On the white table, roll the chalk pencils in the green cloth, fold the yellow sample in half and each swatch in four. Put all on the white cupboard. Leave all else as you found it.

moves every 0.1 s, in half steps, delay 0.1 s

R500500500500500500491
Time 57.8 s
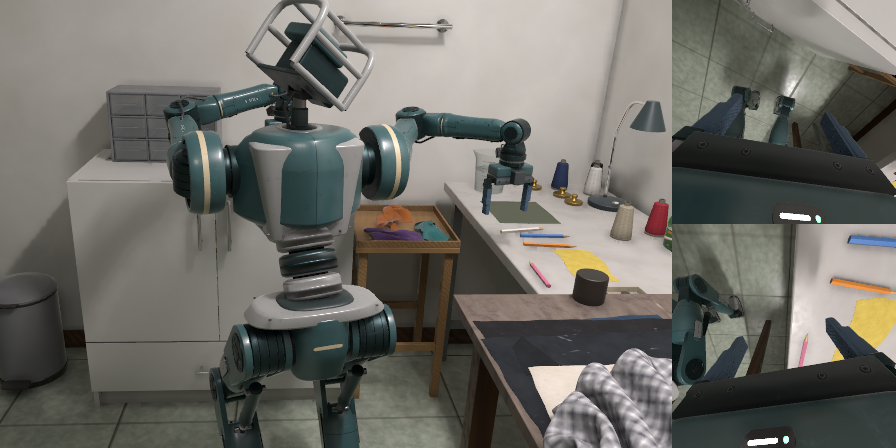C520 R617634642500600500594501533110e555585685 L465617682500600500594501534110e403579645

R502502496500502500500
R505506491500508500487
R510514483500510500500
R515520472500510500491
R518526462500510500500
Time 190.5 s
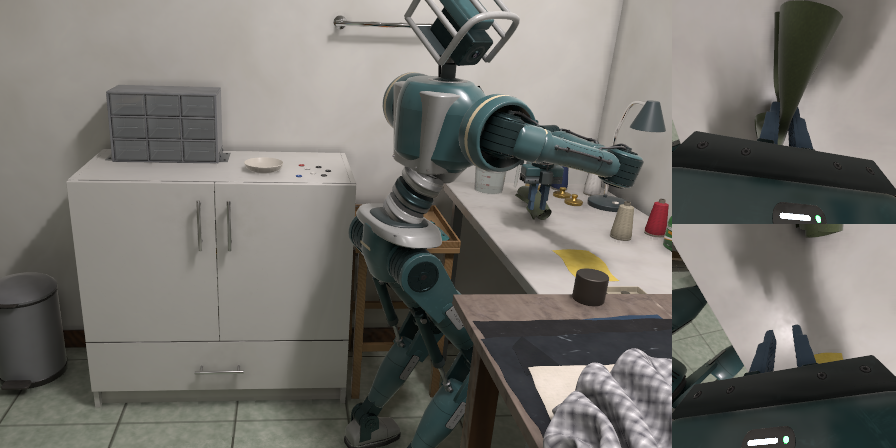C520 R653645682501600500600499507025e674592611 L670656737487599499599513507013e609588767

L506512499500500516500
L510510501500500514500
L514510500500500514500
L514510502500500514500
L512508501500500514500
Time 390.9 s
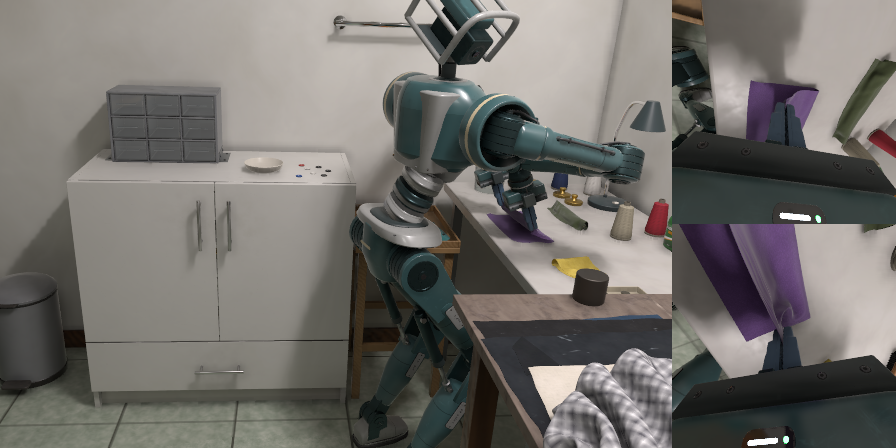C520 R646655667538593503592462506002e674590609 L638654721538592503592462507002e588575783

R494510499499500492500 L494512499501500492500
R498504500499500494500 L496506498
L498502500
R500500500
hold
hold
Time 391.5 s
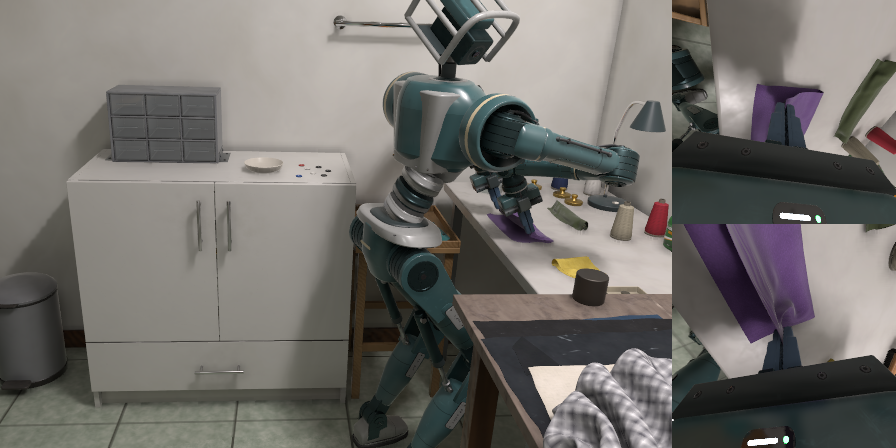C520 R645657666542591502590458506002e674592613 L637656721542591503590458507002e586578783

hold
R498504500500500498500 L498504500500500498500
R496510498502500496500 L496508500500500496500
R492514499501500494500 L492512501499500494500
R490516499 L492516499
R490514499500500496500 L492514499502500496500
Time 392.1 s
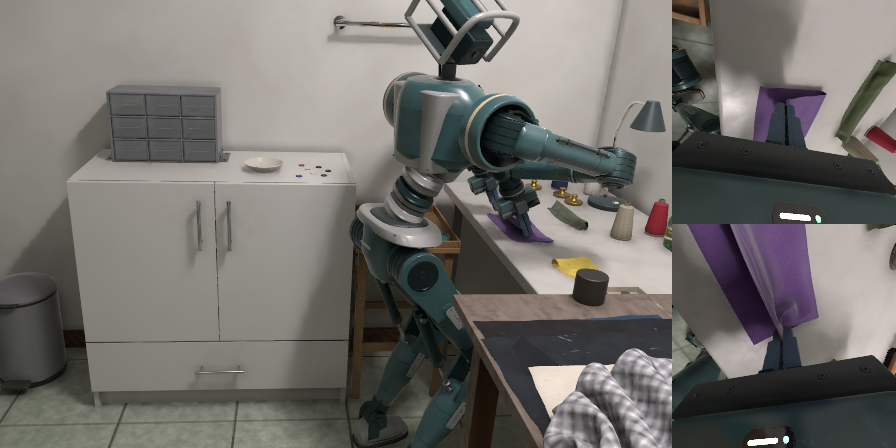C520 R644659666545589503589455506002e673594615 L635658721545589503589455507002e585580784

R494510499500500496514 L496510498502500496514
R498506498 L498504500
hold
hold
R496500500 L498500500
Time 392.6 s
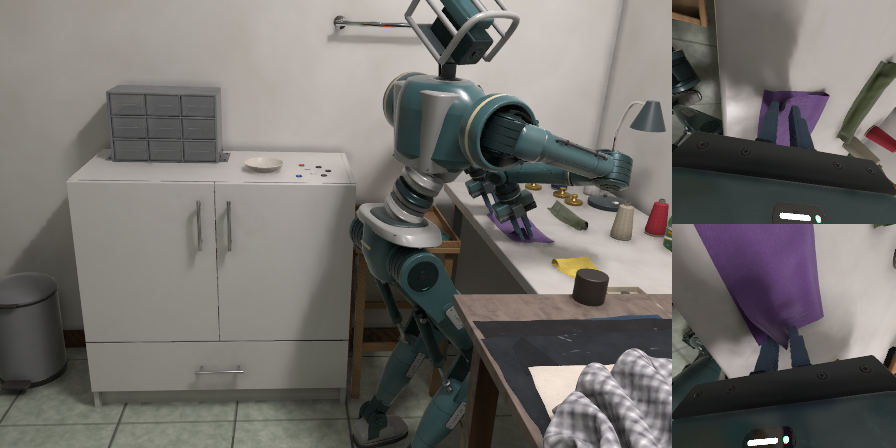C520 R643661666547588503588453506016e672596616 L635660721547588504588453507016e584582784

R488498499500500502500 L490500499500500502500
R480496498501498506500 L484498498498500504500
R475494497499498506500 L480494498499500506503
R475492497499500508503 L482492498499500508500
R484486500499500512500 L488486499499500512500
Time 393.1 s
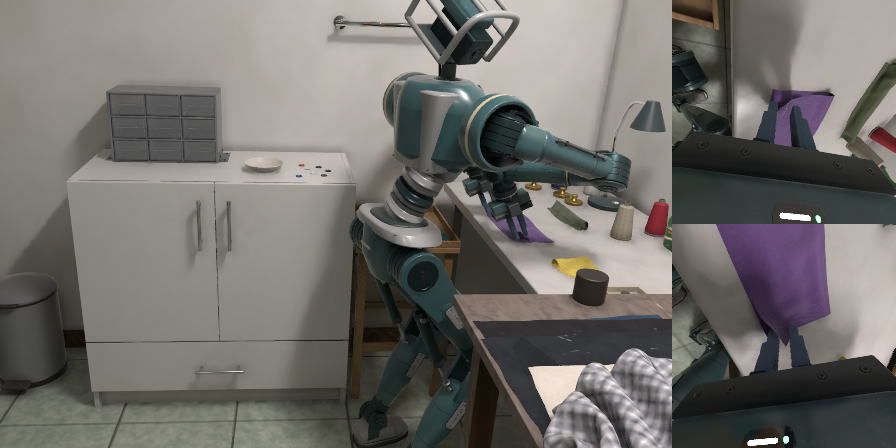C520 R638660666543590503590457507017e672597617 L631659721543590503590456507019e583582784

R494480499498500516500 L496480500500500518500
R502474496498500518500 L500476502498500520500e517464494
R503470494498500520500 L500472502498500520500e516462496
R505468491498500520500 L500472500498500520500
R507466491498500520500 L504474500498498518503
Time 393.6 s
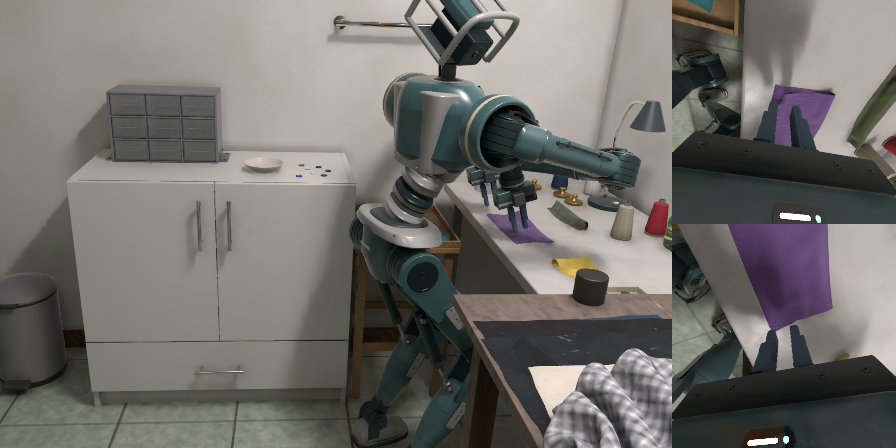C520 R637653665528596502596472507019e673594611 L630653721528596502596472507019e586574784

R512468484498500518500 L509480495498490516500
R517468478500500514500 L516486486498482514500
R524470467499500512500 L525488477498478514500
R531468458498500514500 L531490472498478514500
R535468452498502514500 L532492468495478513500
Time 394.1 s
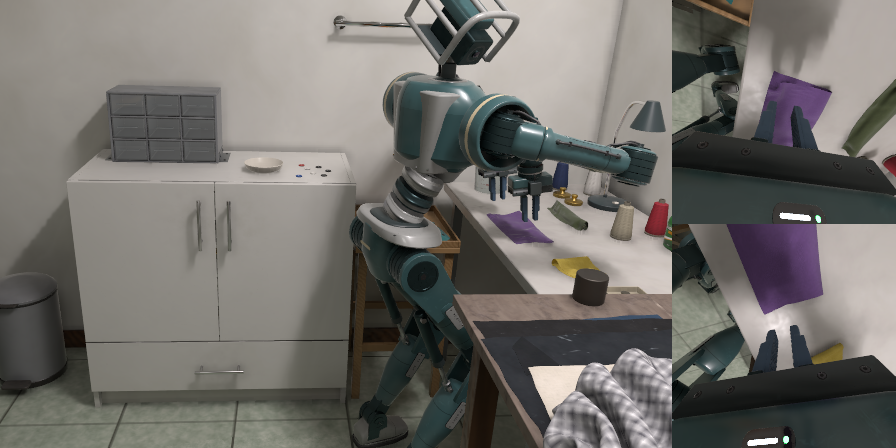C520 R642644658513599501599487508019e675587596 L634648717512599502597487521022e594570780

R534472450500502514500 L528494468495478513500
R532476448499500512500 L523494475497478512503e539494471
R530480448497500512500e475476424 L516496482497478512500
R526484449499500508500 L507498491499486506500
R526488449
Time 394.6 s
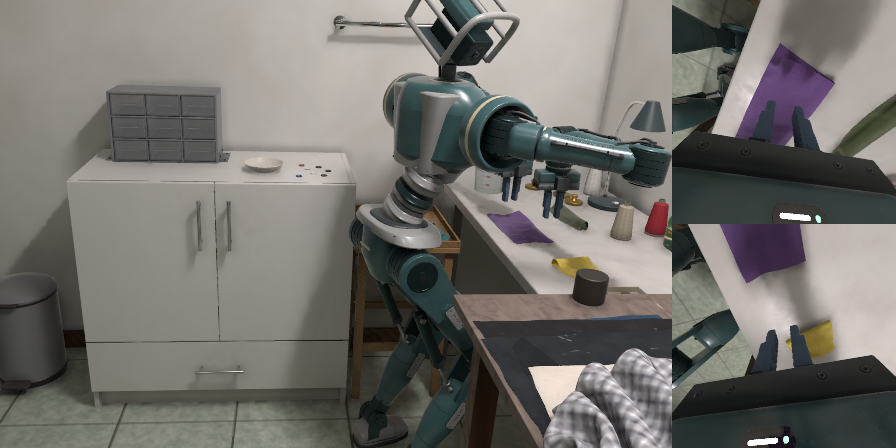C520 R651637644501600500600500507019e669581573 L641646710500600500591500541025e605569772

R524492447 L498500500500500500500
R522492449
R515494460
R511496471
R506498485
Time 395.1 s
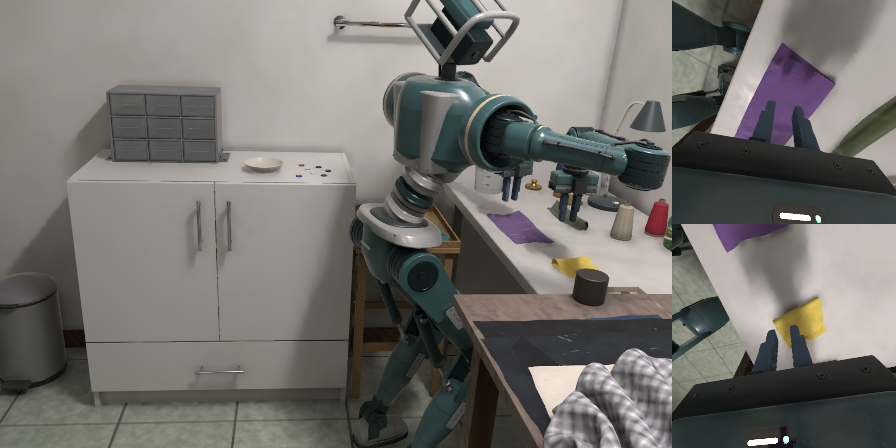C520 R656635631500600500600500507019e660578557 L640646710500600500591500541025e605569772

hold
hold
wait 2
L503502494500486500500
L506502485500470500500
L509500475500466500500
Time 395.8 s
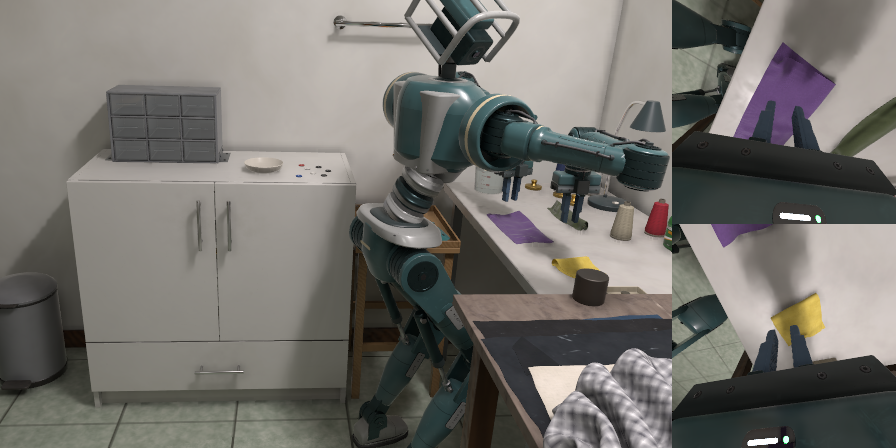C520 R657635630500600500600500507019e658577555 L641646710500600500589500545025e606569772

L512500466500466500500
L515502458500466500500
L516504452500464500500
L516504448500464500500
L514502448500466500500
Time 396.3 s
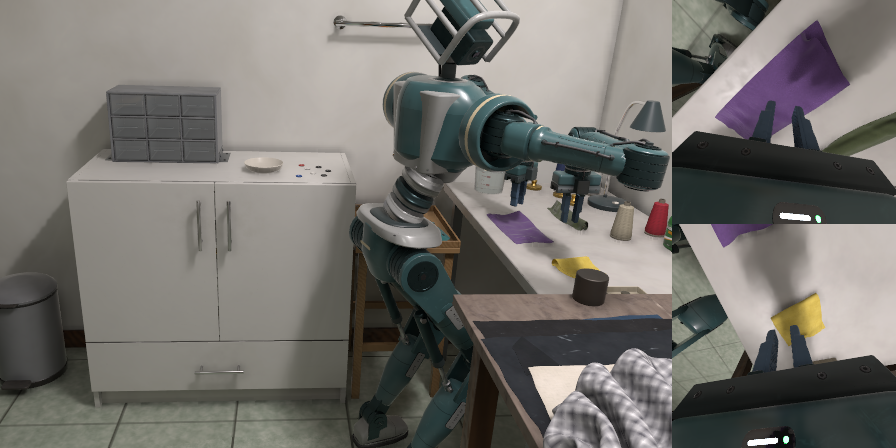C520 R657635630500600500600500507019e658577555 L644647700500600501570499572025e614571764

L512502452500466500500
L511504454498466500500
L509506455498468500500
L507508457500470500500
L505510455500472500500
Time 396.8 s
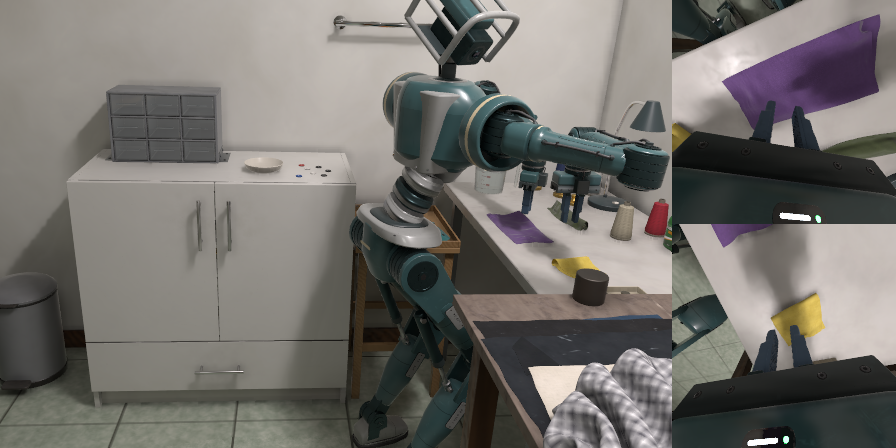C520 R657635630500600500600500507019e658577555 L647648687500600500543500590025e622574754

L504512453500472500503
L504514453500470500500
L505516457500470500500
L503516461500472500500
L504512467500472500500e513504470
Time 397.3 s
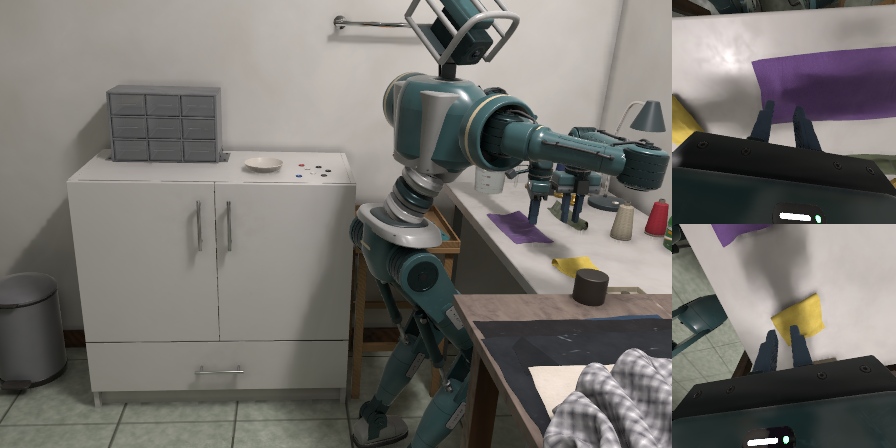C520 R657635630500600500600500507019e658577555 L649651674500600500516500599028e628578743

L503508475500472498500
L502506486500474498500
L499504494500484500500
hold
hold
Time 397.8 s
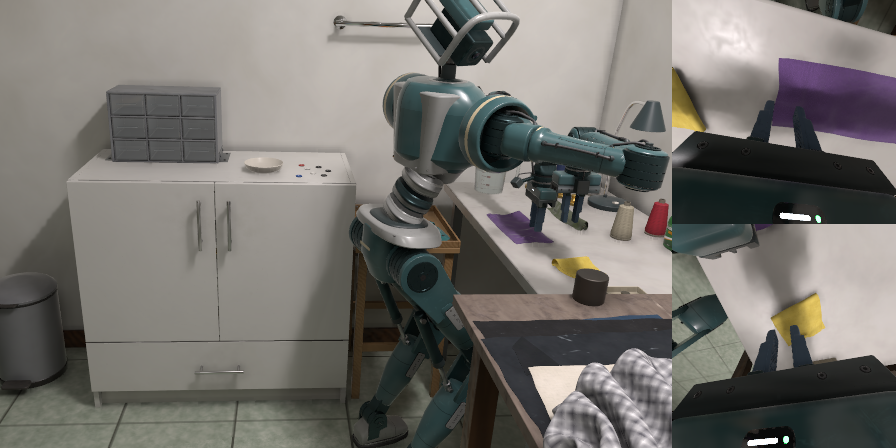C520 R657635630500600500600500507019e658578555 L649654668500600501493499600028e630579737

L500510498504498502500
L500522498510496501503
L498530496514496500500
L498530496514496500500
L498526498
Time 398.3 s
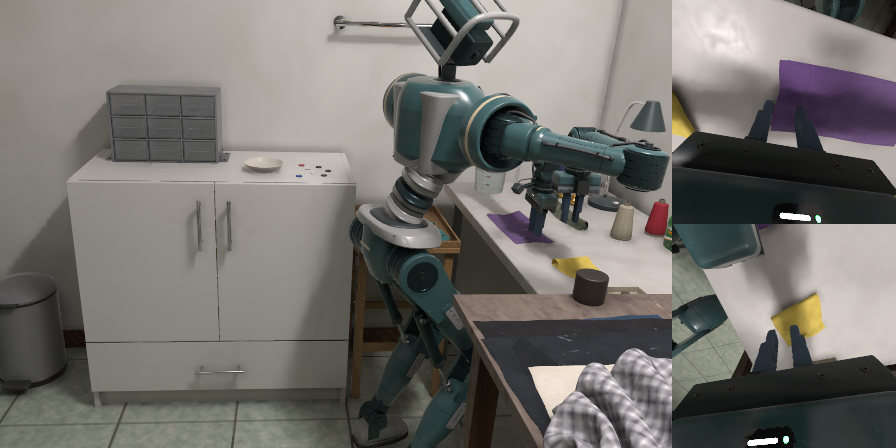C520 R657635630500600500600500507019e658578555 L649658668499600507490493599031e631580733

L500518500
L500514500
L500512500
L500510500
L500506500
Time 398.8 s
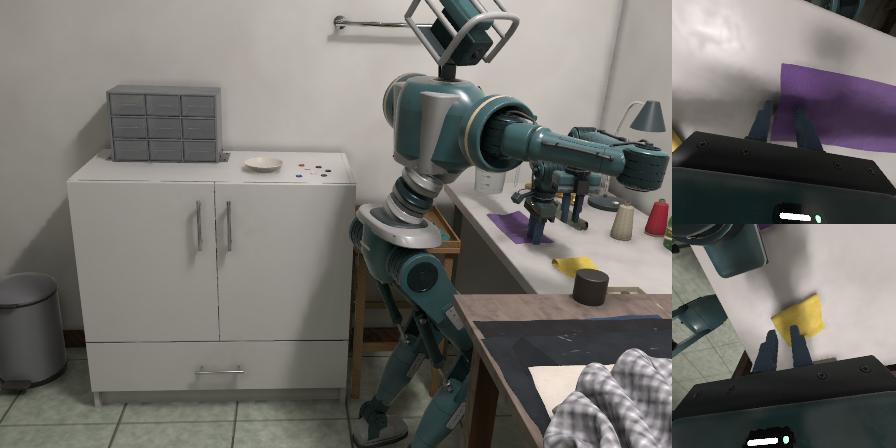C520 R657635630500600500600500507019e658578555 L649663668499599511489489599031e632583730

hold
hold
L500504500502500500494
hold
hold
hold
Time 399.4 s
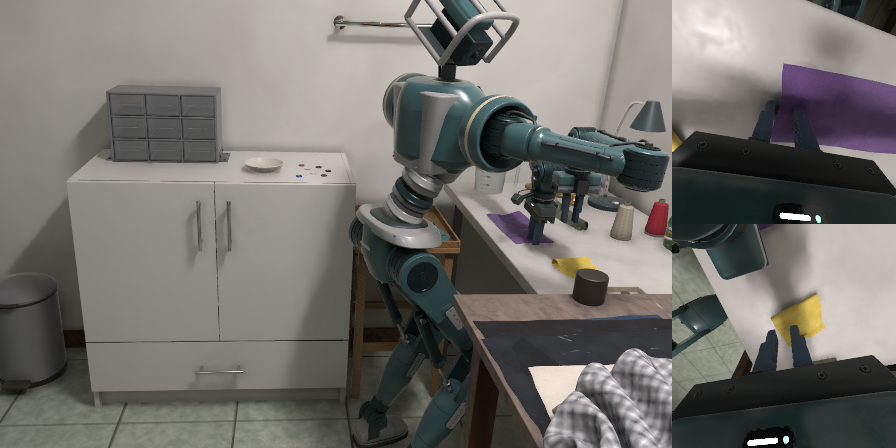C520 R657635630500600500600500507019e658578555 L649663667499599510489490599025e632583729

L500504504500500500493
hold
hold
hold
R500500500 L501504506502500500494
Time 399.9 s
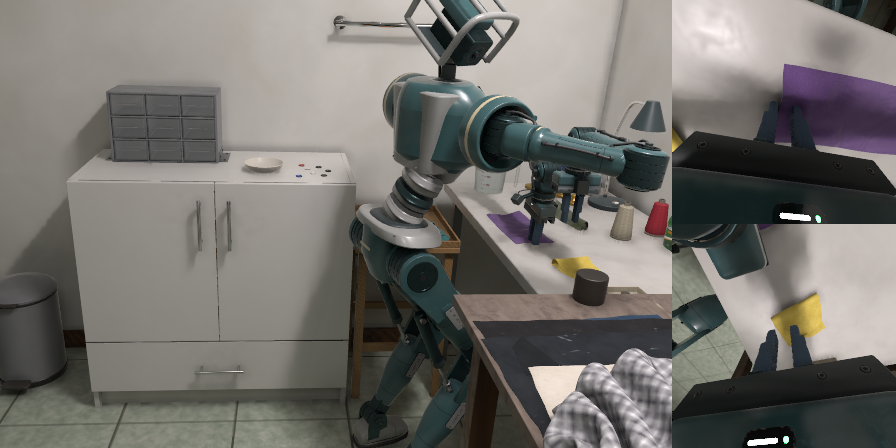C520 R657635630500600500600500507019e658578555 L649664667499600510489490599018e632584730

hold
L501502506502498500497
hold
L500502504502500502500
L500502504502500502496
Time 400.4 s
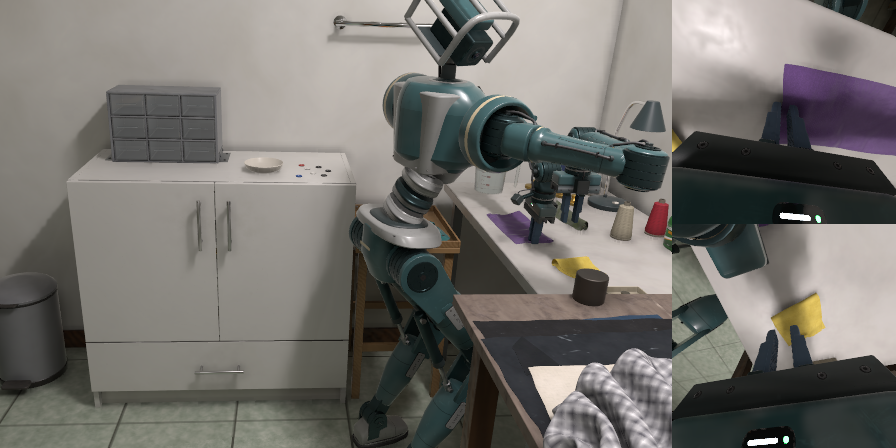C520 R657635630500600500600500507019e658578555 L649664667499600510489490599011e632584730

L500502504502500500500
L500504502502500500497
hold
L500504500500500500500
hold
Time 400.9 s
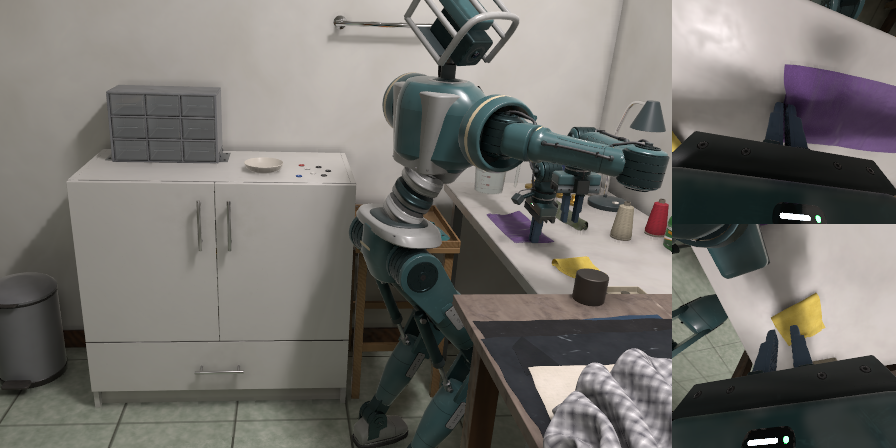C520 R657635630500600500600500507019e658578555 L649663667499599511489489599005e632583729

hold
L498494502498500500500
L498482504496500500500
L499472506494500501500
L499462508494500499497
L499460512494500499500
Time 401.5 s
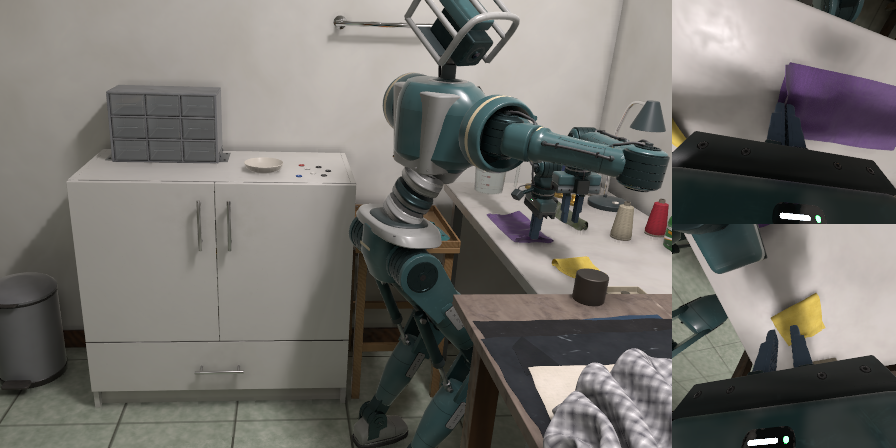C520 R657635630500600500600500507019e658578555 L649660668499600509489491599002e631581732

L498466516492500501500
L499470522490500501500
L497472529490500499500
L496474531492500499500
L498478532492500499500
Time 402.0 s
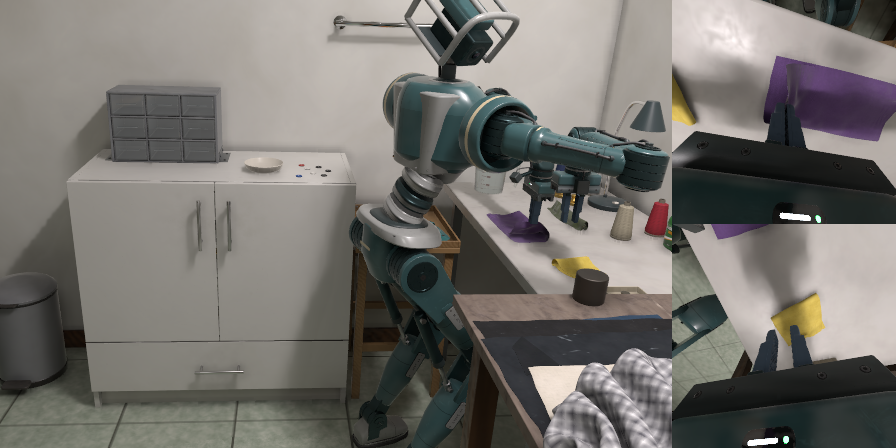C520 R657635630500600500600500507019e658578555 L648650674500600501489499599002e628577743

L498482536490500499500
L495482539490500499500
L495484541490500499500
L495486543490500499500
L496490535490500501500
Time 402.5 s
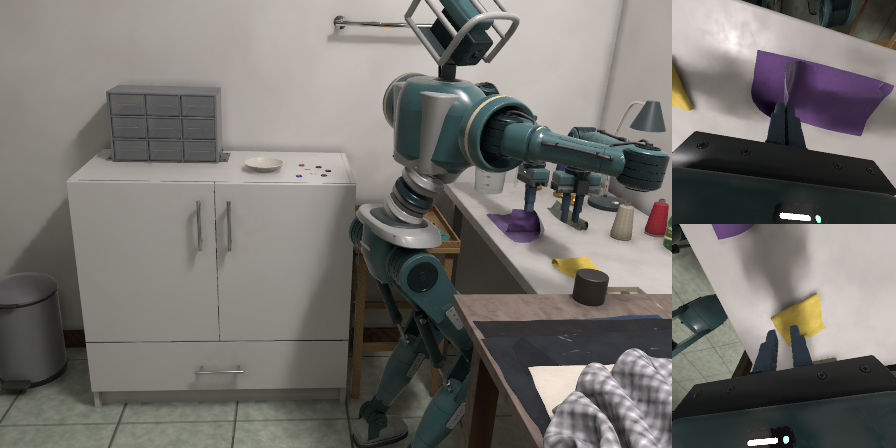C520 R657635630500600500600500507019e658578555 L647645684501600492489509599002e620575757

L497492523490500501500
L499496510
hold
hold
hold
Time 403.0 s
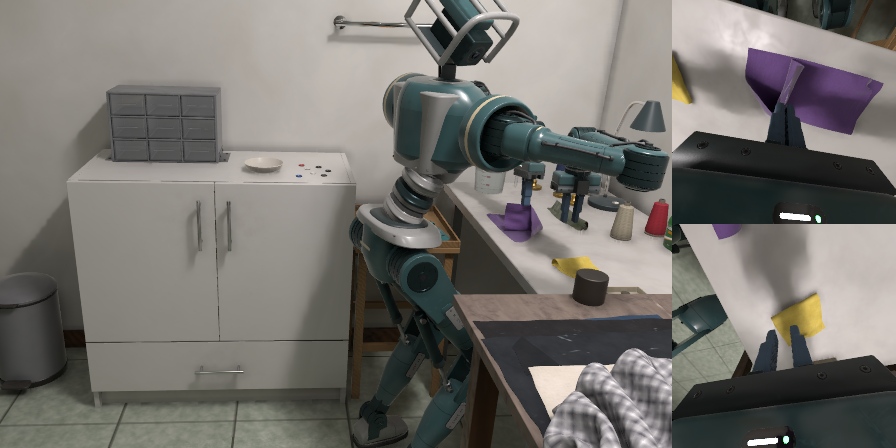C520 R657635630500600500600500507019e658578555 L646643689501599485489515598002e614575764

hold
L501504492504500500500
L502508482510500499500
L504514469514500500500
L505518461514500502500
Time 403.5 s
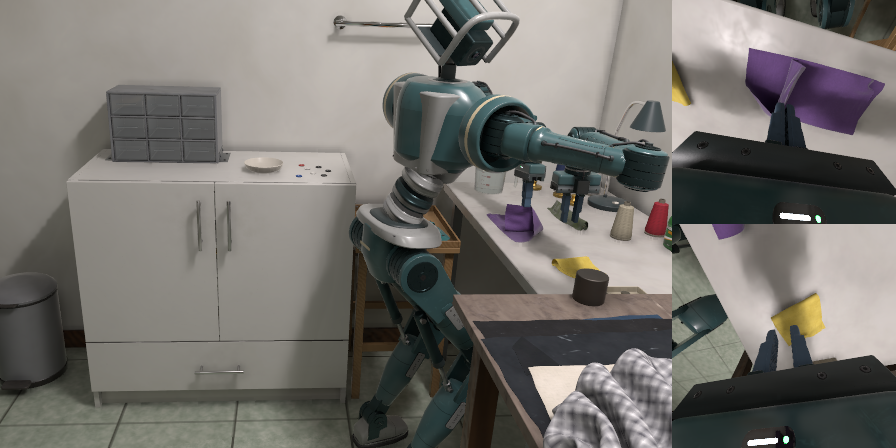C520 R657635630500600500600500507019e658578555 L647644687501599489489511599002e617575761

L505520457514500500500
L503520459514500500500
L504522463510500501500
L504522467508500501500e524504449
L503524471508500501500
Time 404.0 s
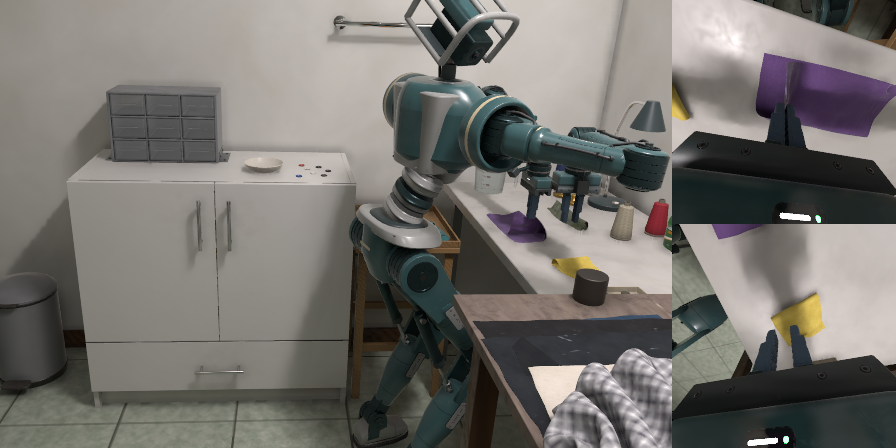C520 R657635630500600500600500507019e658578555 L648649677500600502489498599002e627576745

L503526473508500499500
L501528478510500499500
L502526482508502501500
L502526484
L502528484502500500500
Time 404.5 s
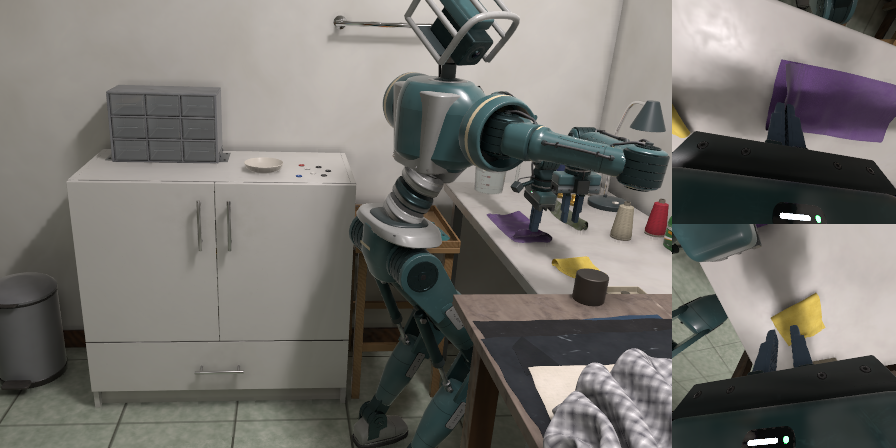C520 R657635630500600500600500507019e658578555 L649656670499600510489490599002e631579733

L500524486
L501516490
L500508496
hold
hold
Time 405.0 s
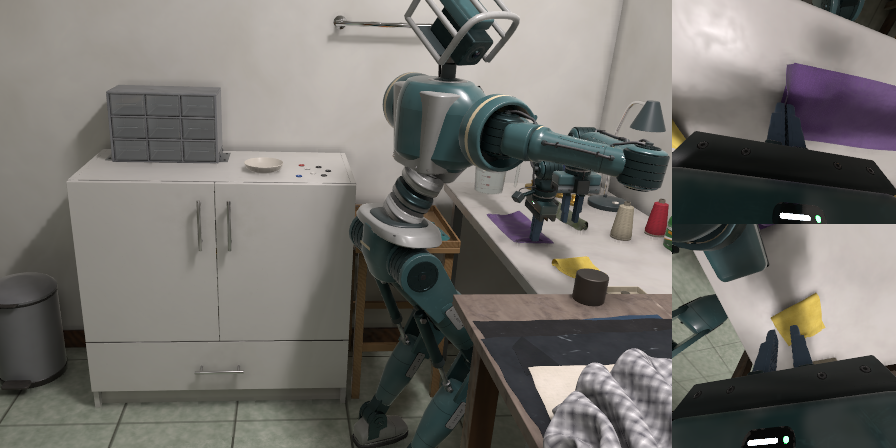C520 R657635630500600500600500507019e658578555 L649662667499599511489489599002e632583729

hold
L500500500500500500510
L500500502498500500514
hold
L500496504498500500514
L499492506496500498500
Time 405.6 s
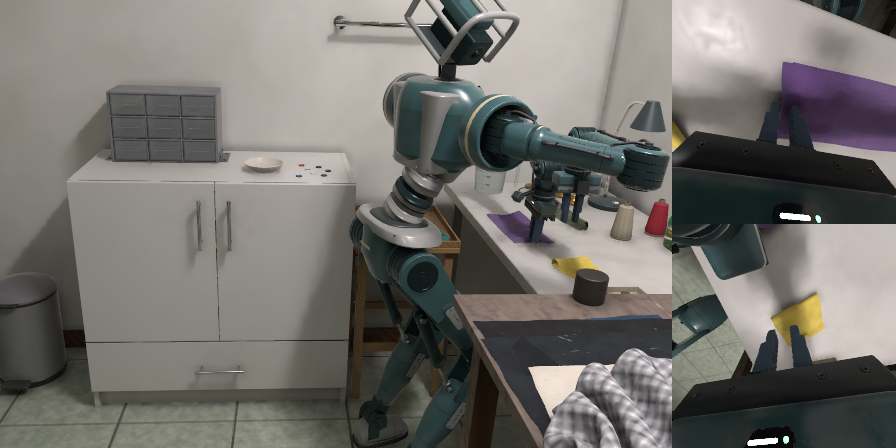C520 R657635630500600500600500507019e658578555 L649662667499600510489490599016e632583730

L497490508494500499508
L497488506492500501500
L499490506494500501500
L498494504496500498500
hold
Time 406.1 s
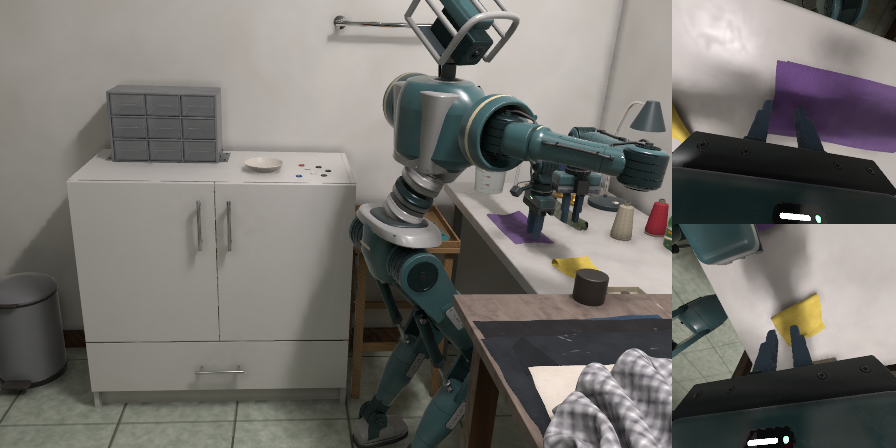C520 R657635630500600500600500507019e658578555 L648659669499600505489495599032e630581735

hold
hold
L500504504498500500500
L499508508496500500497
L497512512496500500500
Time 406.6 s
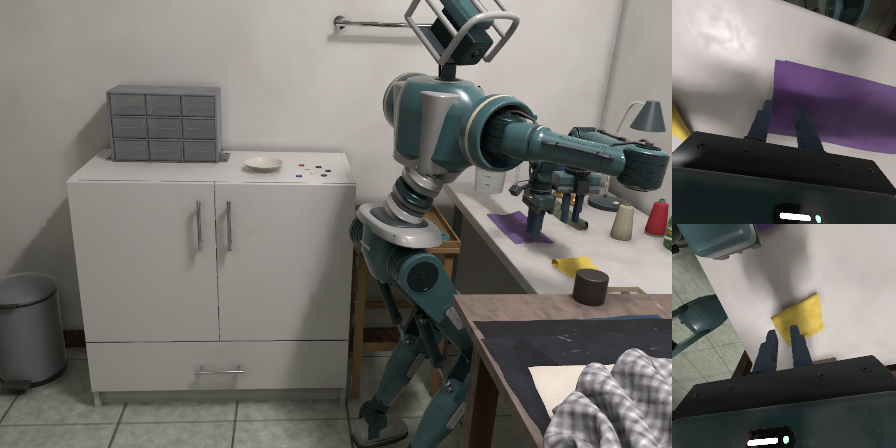C520 R657635630500600500600500507019e658578555 L648659670500600503489497599032e630582736

L499514510496500500500
L500514504
L500512502
L500510502
L500508500
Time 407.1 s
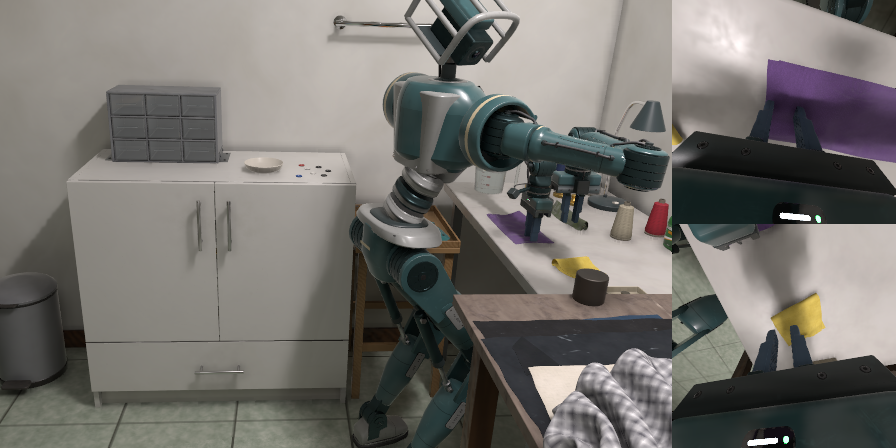C520 R657635630500600500600500507019e658578555 L648663671500600500489500599029e629584739

L500504500
hold
hold
L500504500
L500506500
L500506500
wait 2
L500506500500500500496
hold
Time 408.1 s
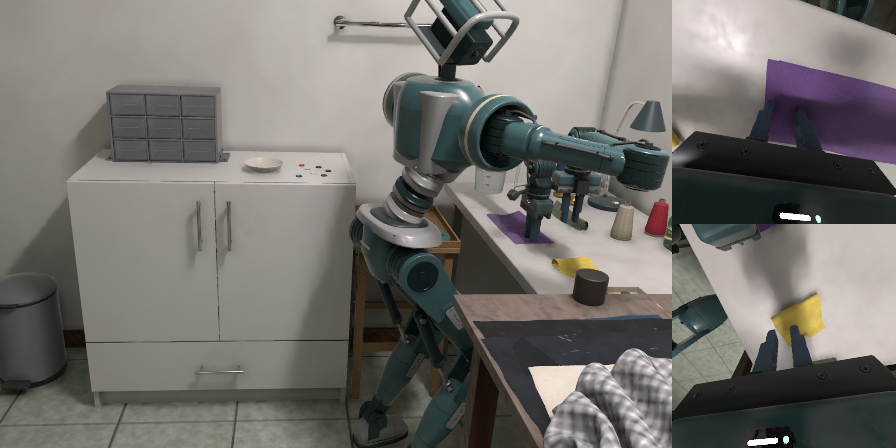C520 R657635630500600500600500507019e658578555 L648664671500600501489499599029e629584739

L500506500500500500497
hold
hold
hold
L498506500498500500496
hold
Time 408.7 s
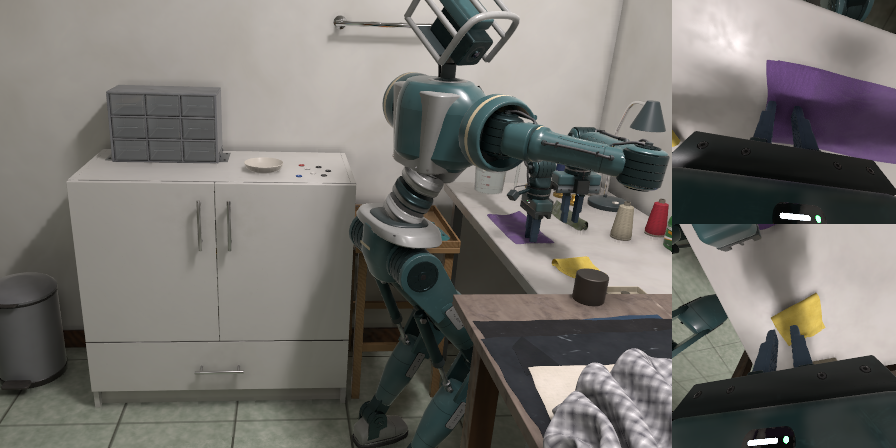C520 R657635630500600500600500507019e658578555 L648664671500600501489499599020e629584739

L498506500500500500497
hold
hold
hold
L500506500498500502496
hold
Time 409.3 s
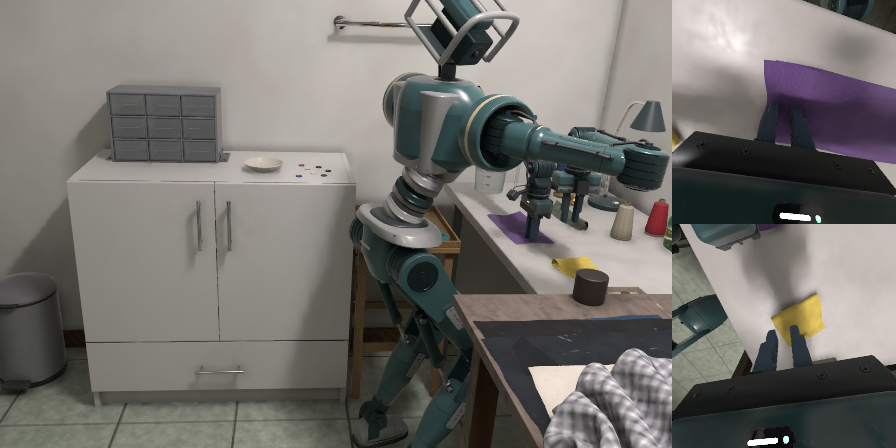C520 R657635630500600500600500507019e658578555 L648664671501600501489499599018e629584739

L498506498500500500497
hold
hold
hold
L500506500500500500497
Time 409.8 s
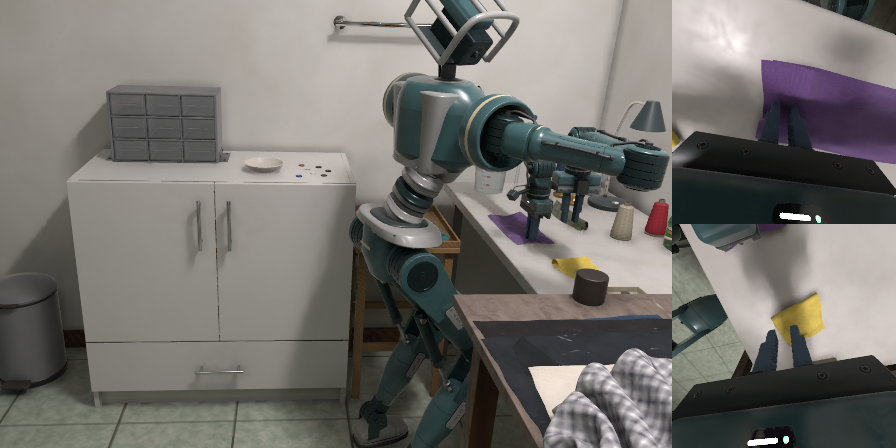C520 R657635630500600500600500507019e658578555 L648664671500600501489499599012e629584739

hold
L500506500500500502497
hold
L498506500498500500497
hold
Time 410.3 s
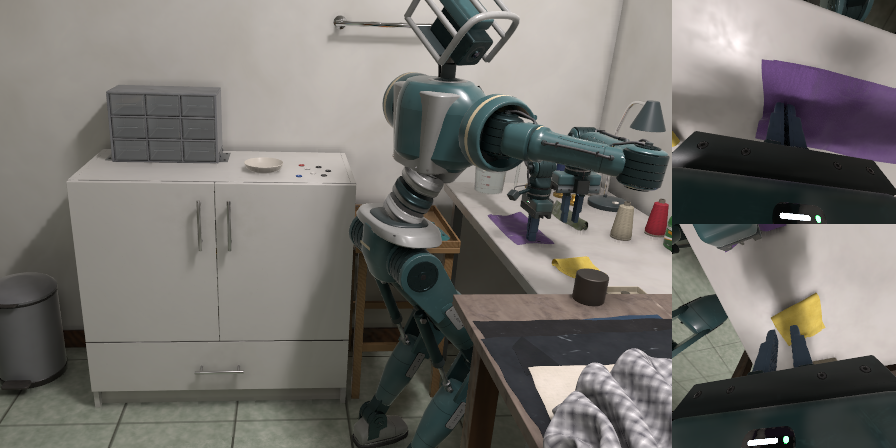C520 R657635630500600500600500507019e658578555 L648664671500600501489499599003e629584739

L498506500500500500500
hold
hold
hold
L498498500500500502510
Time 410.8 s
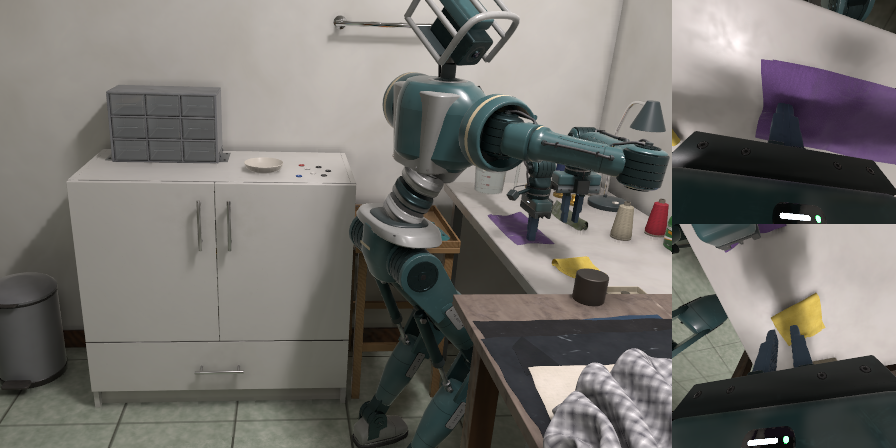C520 R657635630500600500600500507019e658578555 L648664671500600500489500599000e629584739

L498490502500500502509
L500480504
L501474506500500500514
L499474512
L496478521500500500522
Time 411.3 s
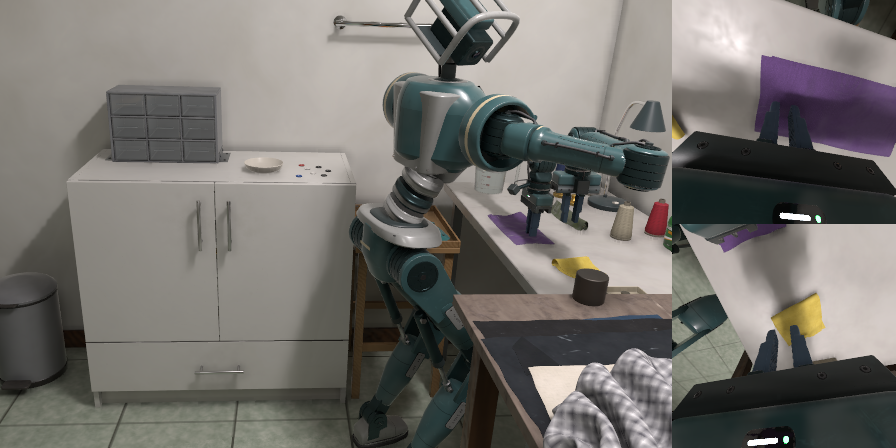C520 R657635630500600500600500507019e658578555 L648659673500600500489500599018e628582740

L498480530
L498480536500500500519
L497486539
L494492537500500500517
L496496535
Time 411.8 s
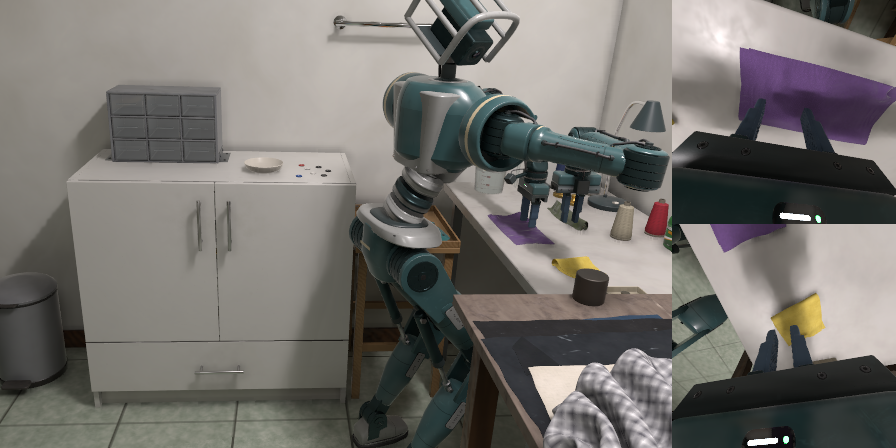C520 R657635630500600500600500507019e658578555 L647654682500600500489500599054e625578748

L498500532500500500514
L498504532
L498508532500500500514
L497508529
L497506525500500500515
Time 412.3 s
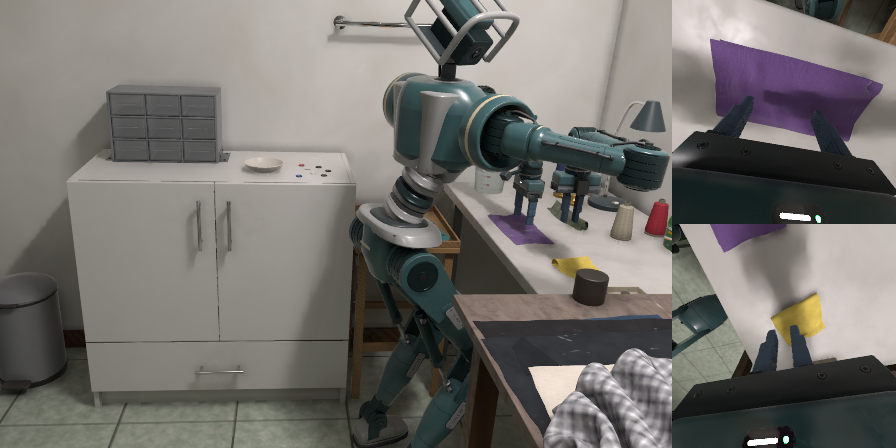C520 R657635630500600500600500507019e658578555 L646655691500600500489500599084e620578756

L498504518
L497504512
hold
hold
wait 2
L500510500e503498496
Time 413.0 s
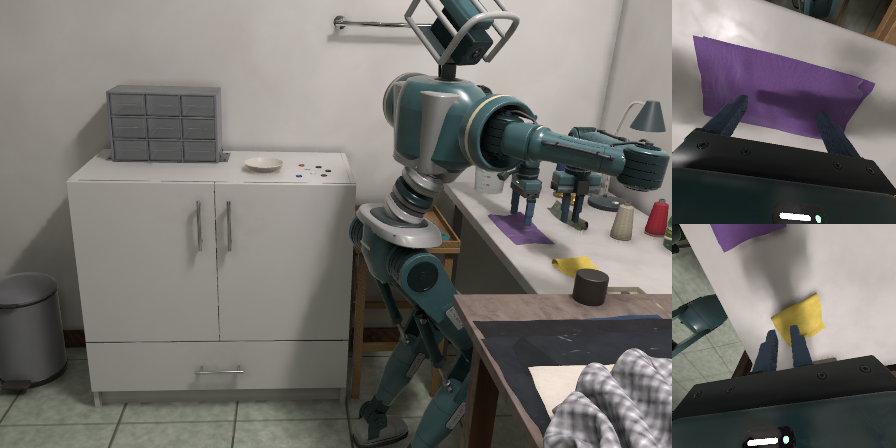C520 R657635630500600500600500507019e658578555 L646656694500600500489500599096e618578759

L500520498
L502526498
L500528498
L500524500
L500518500
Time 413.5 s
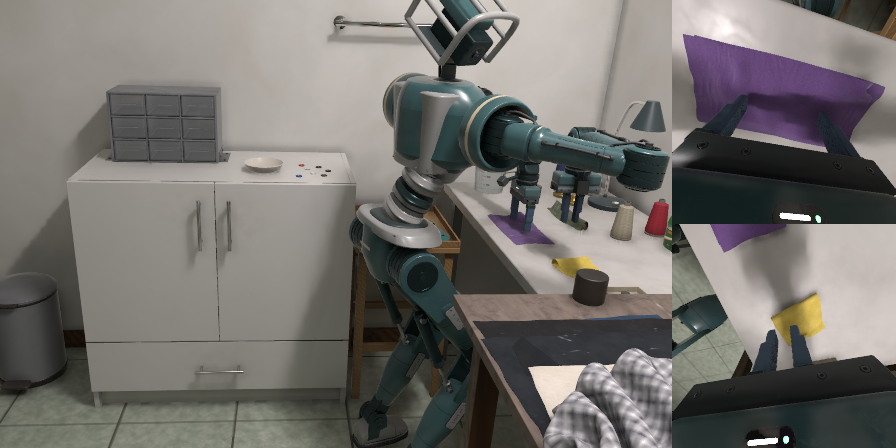C520 R657635630500600500600500507019e658578555 L646661694500600500489500599096e619580758

L500512500
L500506500
L500504500
hold
hold
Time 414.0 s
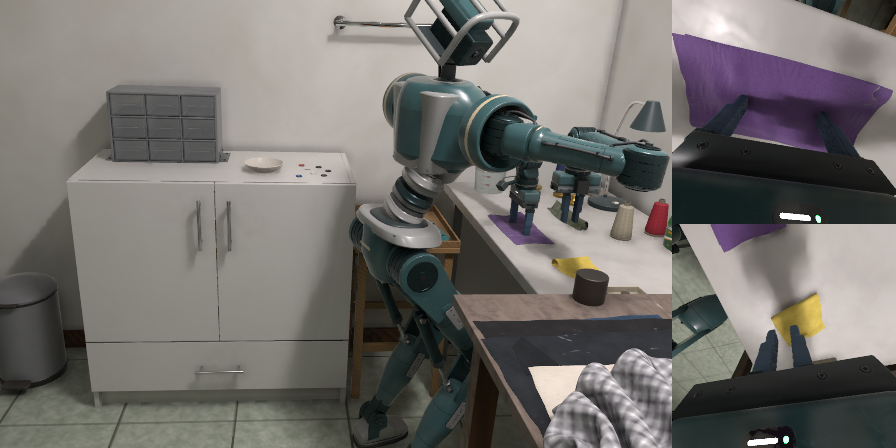C520 R657635630500600500600500507019e658578555 L646664694500600501489499599096e619581758

L500504500500500500496
hold
L500504500498500500497
hold
hold
hold
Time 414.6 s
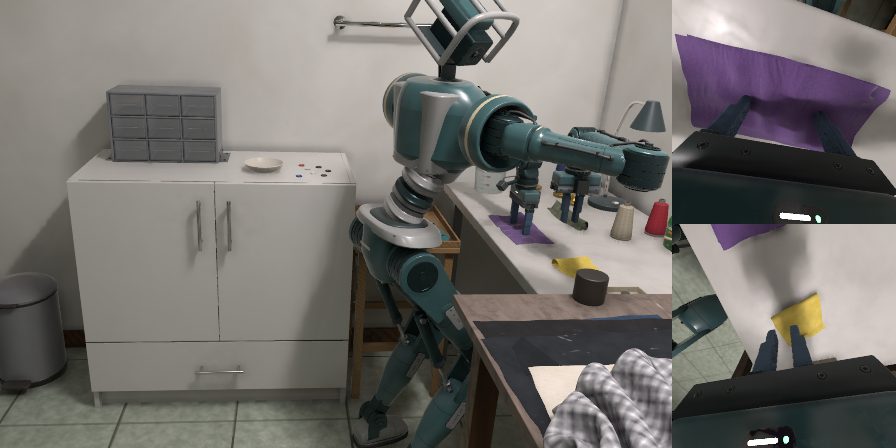C520 R657635630500600500600500507019e658578555 L646664694500600500489500599090e619582758

L500504500500500500496
hold
L500504500498500500497
hold
hold
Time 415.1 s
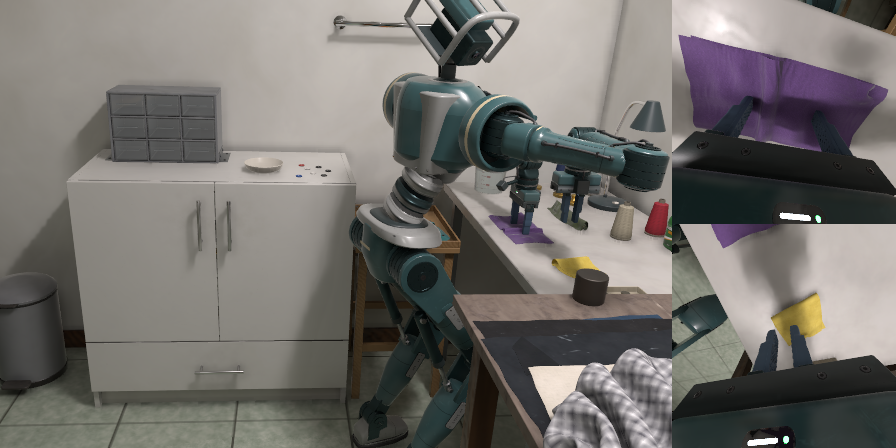C520 R657635630500600500600500507019e658578555 L646664694500600500489500599083e619582758

hold
L500504498500502500496
hold
L498504500498500500497
hold
hold
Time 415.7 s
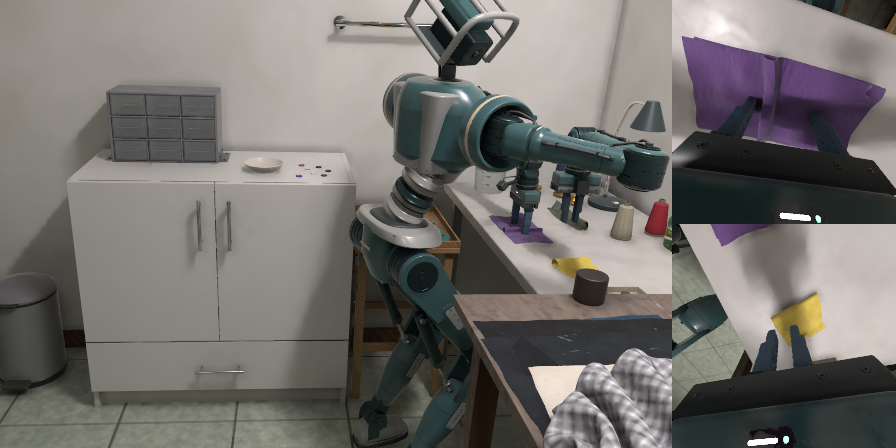C520 R657635630500600500600500507019e658578555 L646664694500600500489500599076e619582757

hold
L498504500500500500496
hold
hold
hold
L500504500498500500496
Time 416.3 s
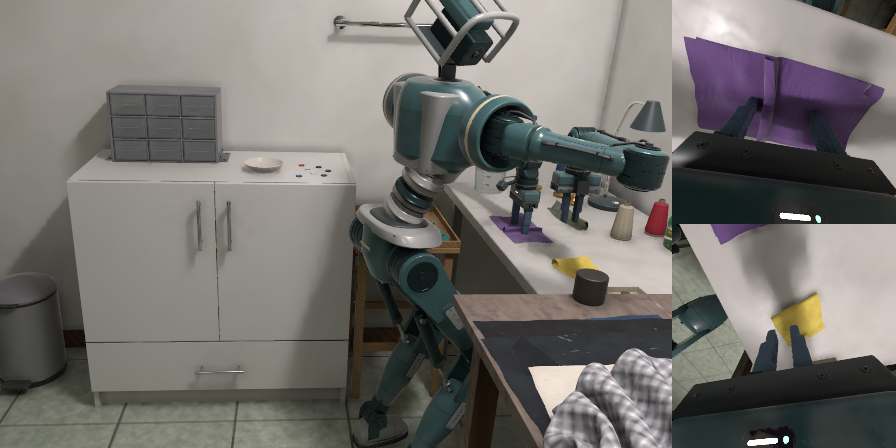C520 R657635630500600500600500507019e658578555 L646664694500600501489499599072e619582757

hold
L500504498500500500497
hold
hold
hold
